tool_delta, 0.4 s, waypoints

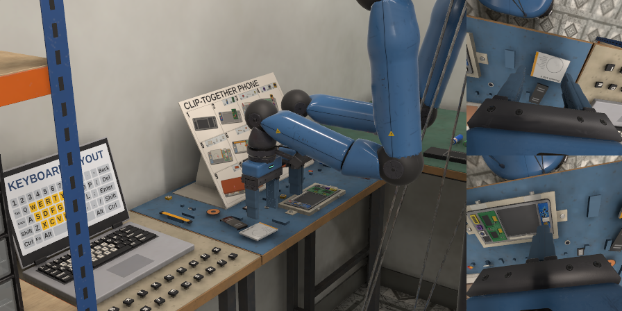R 142 655 1594, 0 100 0, -60 0 -80, 0. L 51 639 1446, 0 100 0, -62 0 -78, 65. Base. Camera 706, -1 33 94, 100 3 0

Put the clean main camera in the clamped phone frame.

R436473505500500483522 L499500500500500499500 B500500500
